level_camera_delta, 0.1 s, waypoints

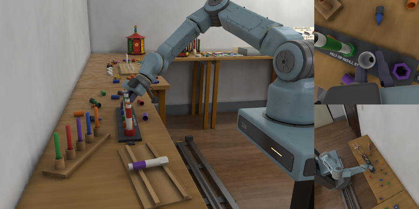R -113 307 964, -55 70 -46, -65 0 76, 17. Base. Camera 361, 0 30 95, 100 0 0

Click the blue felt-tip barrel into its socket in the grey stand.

R500505500500501499483 B500500500
